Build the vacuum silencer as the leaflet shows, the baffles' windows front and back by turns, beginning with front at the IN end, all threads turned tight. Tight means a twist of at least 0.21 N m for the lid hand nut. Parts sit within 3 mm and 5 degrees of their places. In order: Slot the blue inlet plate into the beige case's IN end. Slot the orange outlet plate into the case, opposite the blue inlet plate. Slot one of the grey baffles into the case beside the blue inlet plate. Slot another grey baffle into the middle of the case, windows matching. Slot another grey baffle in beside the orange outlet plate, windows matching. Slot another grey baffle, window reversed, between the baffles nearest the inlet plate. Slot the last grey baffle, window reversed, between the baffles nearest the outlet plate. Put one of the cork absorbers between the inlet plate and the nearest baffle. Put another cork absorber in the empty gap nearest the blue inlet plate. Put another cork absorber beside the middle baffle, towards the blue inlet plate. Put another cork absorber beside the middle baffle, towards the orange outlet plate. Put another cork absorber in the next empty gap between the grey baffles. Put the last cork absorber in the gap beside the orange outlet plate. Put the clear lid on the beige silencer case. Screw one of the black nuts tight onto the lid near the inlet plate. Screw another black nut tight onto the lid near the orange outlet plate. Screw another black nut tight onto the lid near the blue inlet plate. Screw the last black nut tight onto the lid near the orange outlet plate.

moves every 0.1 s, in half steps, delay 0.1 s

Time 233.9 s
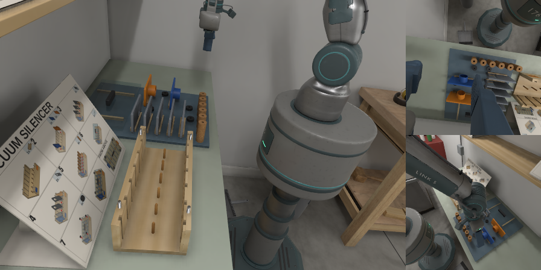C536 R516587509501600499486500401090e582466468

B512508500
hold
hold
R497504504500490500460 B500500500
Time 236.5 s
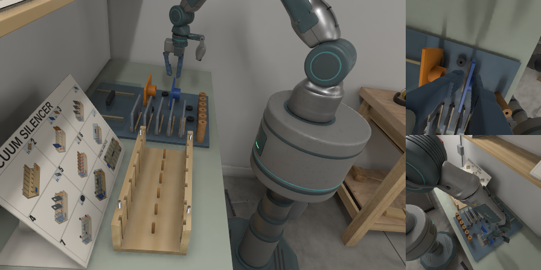C536 R490627530500600500600500497021e544495490

hold
hold
R502494496
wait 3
R502508496
R502522494
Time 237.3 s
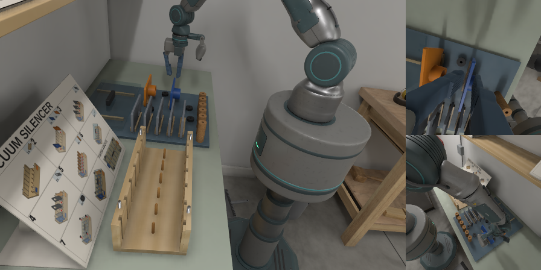C536 R490627530500600500600500497021e544494490

R500540492500498500500
R500550494
R500546496
R500532500
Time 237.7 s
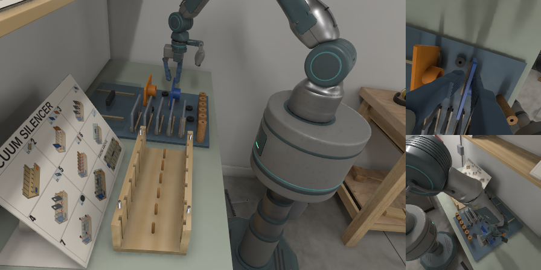C536 R490635529500600500600500498021e541499491

R500514498
hold
hold
R502496498500500500480
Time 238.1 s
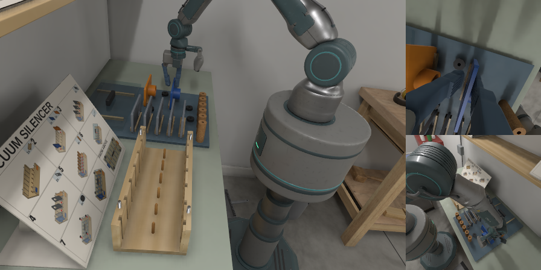C536 R490639529500600500600500498021e539502492

hold
hold
hold
hold
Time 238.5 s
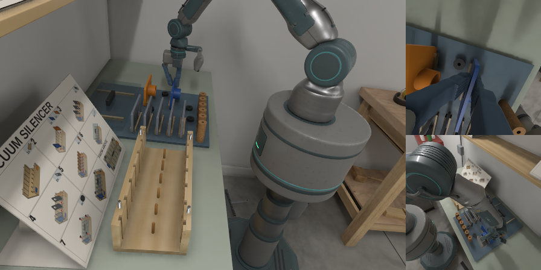C536 R490639529500600500600500498008e539502492

hold
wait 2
R502484498
R502466498
R502436498
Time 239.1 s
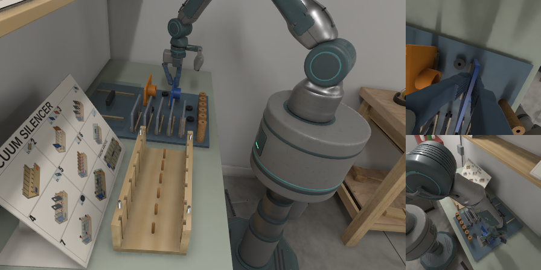C536 R489638529500600500600500498008e539501492

R502412496
R502390486500504500500
R504386472500508500500
R507402444500514500500
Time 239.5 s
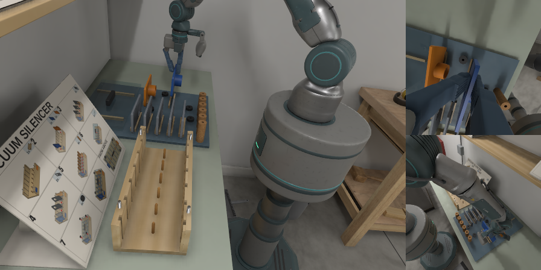C536 R490620527500600500600500496008e545492487

R509430414498518500500
R511462387498524498500
R511484372498530498500
R513496367498532500500
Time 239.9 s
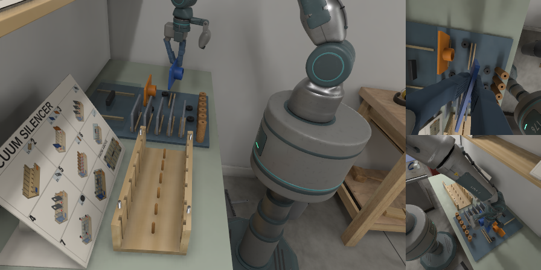C536 R491608509500600500598500482008e552480475

R513496367498530500500
R513498366498530501500
R513498365498532501500
R513498364498532501500
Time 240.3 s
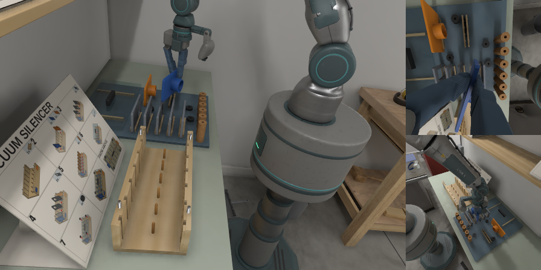C536 R493607482500600501592500460008e555474462

R512498364496530500500
R512498365496530500500
R513498366497532499500
R514498364498532501500
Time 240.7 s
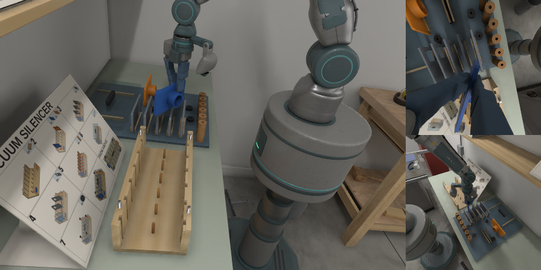C536 R496607455500600501580500440008e558471450

R514498365497530500500
R513500366496530501500
R512500366496532501500
R513498365497532500500
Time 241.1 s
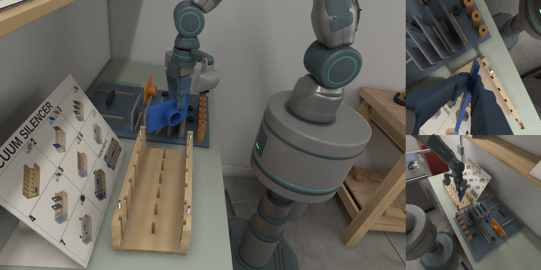C536 R498607428500600501565501424008e559470438

R514498366497530500500
R513498366497530500500
R513498366496532500500
R514498367496532500500
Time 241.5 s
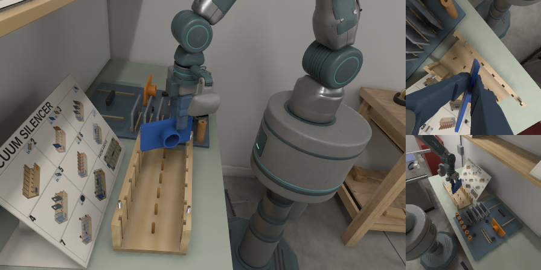C536 R500607400500600501546501411008e560472425

R514498368497530501500
R513498368497530501500
R513498366497532501500
R513498368496532501500
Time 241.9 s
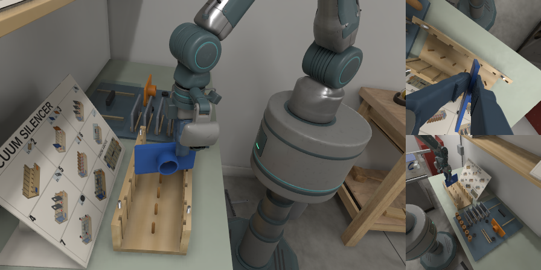C536 R503607373500600501525501403008e559475412

R514498372496530501500
R512502386498526500500
R510508406498522500500
R507516442498514500500
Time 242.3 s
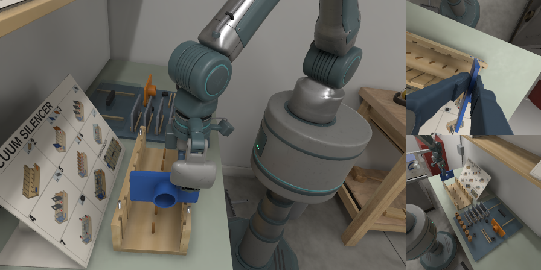C536 R505608348500600501505501400008e559482399

R503520474
R502518492498502502500
R502514500
R502510502
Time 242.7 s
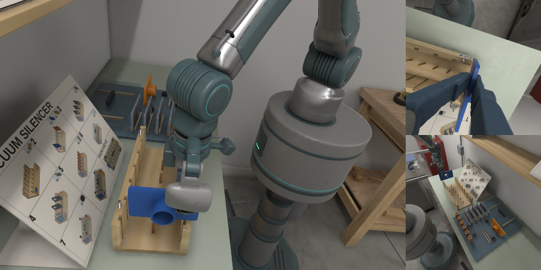C536 R505612342500600500500500400008e557486394

R502506502
R502502500
hold
hold
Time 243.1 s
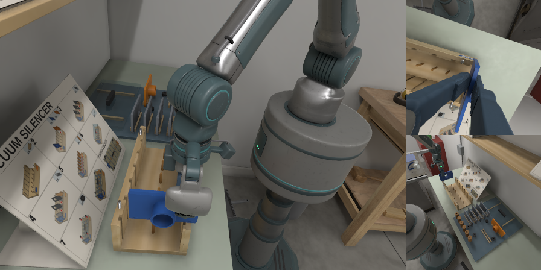C536 R505614342500600500500500400008e557487393

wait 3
R502496504
R502496506
R502496506
hold
hold
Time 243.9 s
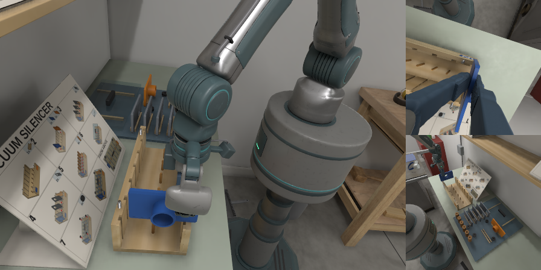C536 R505614343500600500500500400008e557487393

R494500504
R486504504498500500500
R478506506
R478508506498500500500
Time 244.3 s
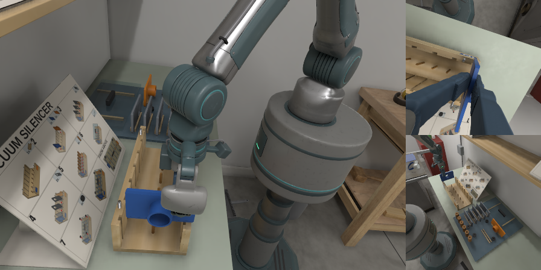C536 R503615343500600500500500400008e556487393

R482504506
R490500504
R498498502
R502500502
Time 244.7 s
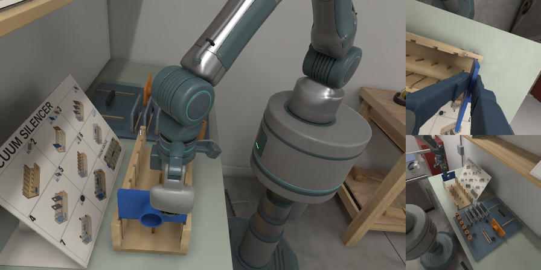C536 R499616344500600499500499400008e553489394

R502506502
R502514502
R502528502
R502540502
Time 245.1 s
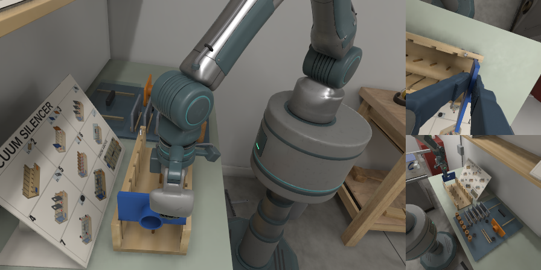C536 R499619344500600499500499400008e552490393

R502554502
R502562502
R502562502
R502558502
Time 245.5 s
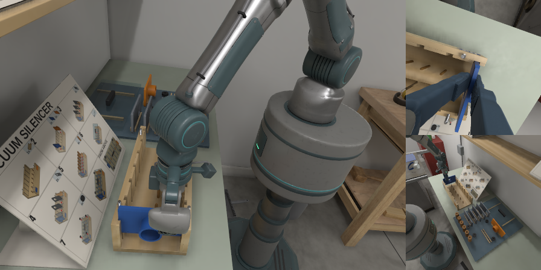C536 R499631344500600499500499400008e548496389

R504542502
R504524502
R502506502
R502502502
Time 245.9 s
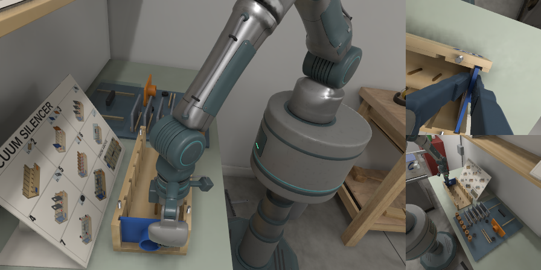C536 R499639344500600499500499400008e546502387

hold
hold
R502502502500500500512
hold
hold
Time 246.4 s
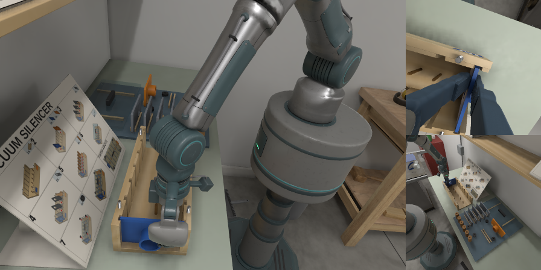C536 R499639344500600499500499400014e545502386

hold
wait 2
R502488498
R502472496
R502440496502500502500
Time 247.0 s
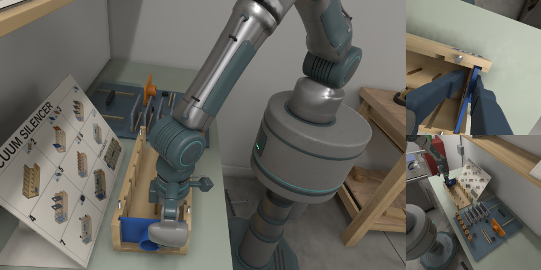C536 R499638343500600499500499400020e545502386

R502418502
R498410516500504500500
R494424536500510500500
R486450566500518500500
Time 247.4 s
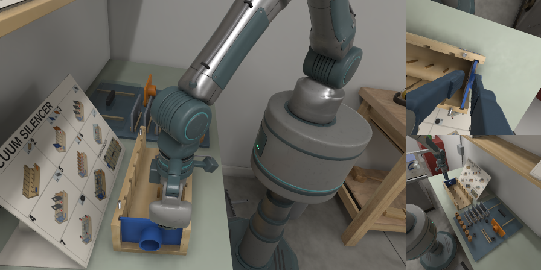C536 R499623345500600500499500400020e550494391

R480474592500524500500
R474490616500530498500
R472494623500532500500
R472498628502534500500
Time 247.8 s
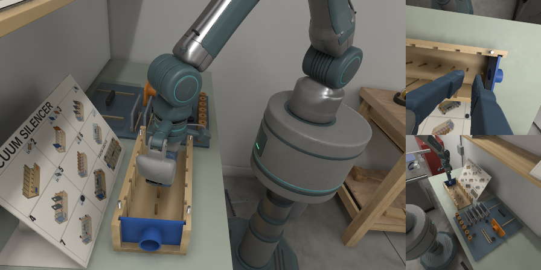C536 R494618364500600499480499402020e550486402

R471496629502534500500
R470498629502534499500
R472498629501534502500
R472498627503534501500
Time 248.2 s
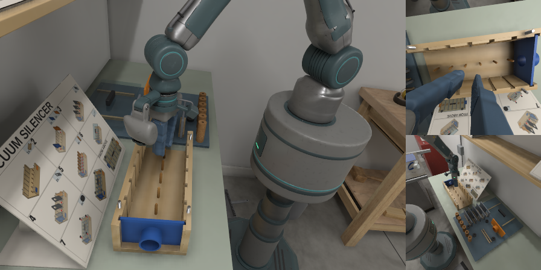C536 R488618390500600499457499410020e547483415

R471496629503534501500
R470496628503534501500
R471498630501536502500
R470498629501534502500
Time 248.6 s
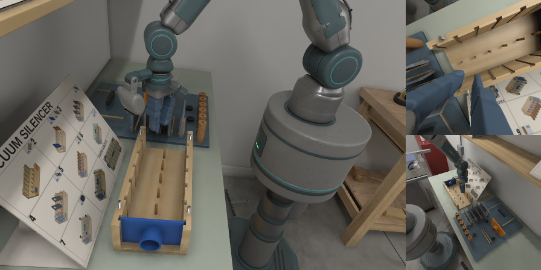C536 R482618417500600499436499423020e544481428

R470498630503534500500
R469498628503534500500
R470498629503534500500
R472498629502534501500
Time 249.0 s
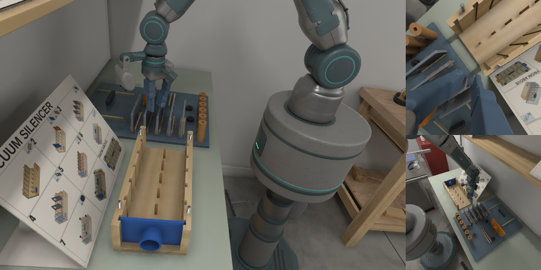C536 R475618443500600499419500441020e540483441

R471498629502534501500
R471496628502534501500
R469498628502534501500
R469498627502534501500
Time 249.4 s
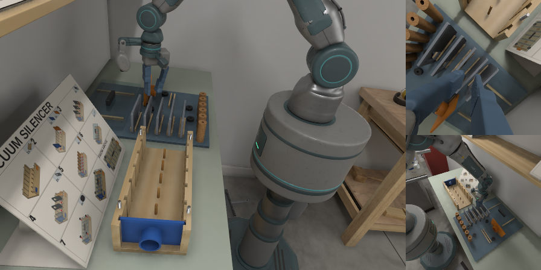C536 R469618469500600499407500463020e537486455

R469498627502534501500
R469498627502534501500
R472498623502534500500
R477504606502530500500
